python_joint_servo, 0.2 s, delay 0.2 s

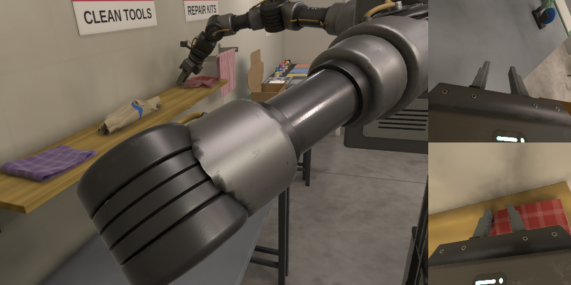R joints 100 34 -119 47 -39 5 -66, 820 -465 364, 66 -7 -75, -4 -100 6, 34. L joints 75 63 -122 107 -5 4 -94, 478 278 152, 35 -66 -66, -66 -67 33, 39. Torso joints 941. Base. Camera 128 759 637, 38 -84 -38, -92 -38 -8
right.servo_j([1.745, 0.590, -2.083, 0.820, -0.677, 0.080, -1.155])
right.gripper.move(0.034)
left.servo_j([1.313, 1.105, -2.123, 1.871, -0.080, 0.075, -1.632])
left.gripper.move(0.039)
torso.move(0.941)
base.move(0.000, 0.000, 0.000)

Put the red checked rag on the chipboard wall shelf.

right.servo_j([1.733, 0.578, -2.085, 0.794, -0.670, 0.091, -1.160])
left.servo_j([1.313, 1.105, -2.123, 1.870, -0.080, 0.076, -1.632])
